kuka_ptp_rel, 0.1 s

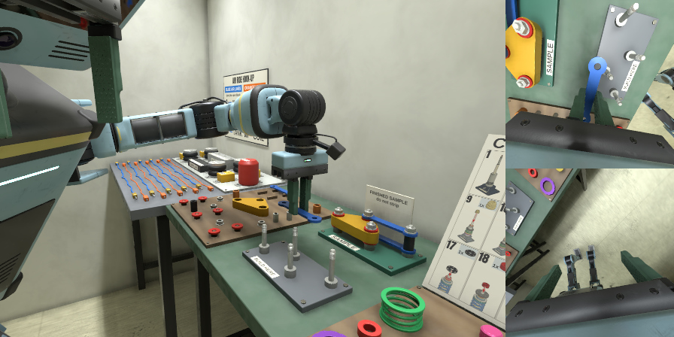R joints 161 39 -82 106 -52 109 -104, 398 -168 310, 0 0 -100, 0 -100 0, 110. L joints 132 38 -89 83 95 -97 -10, 596 237 96, 0 1 -100, -83 -56 0, 17. Torso joints 285. Base. Camera 558 -380 317, -9 97 -22, 100 9 -1

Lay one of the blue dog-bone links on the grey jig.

L: PTP_REL {A1 -0.32, A2 -3.22, A3 0.41, A4 -2.12, A5 -0.24, A6 -0.07, A7 1.11}
L: GRIP(0.2)
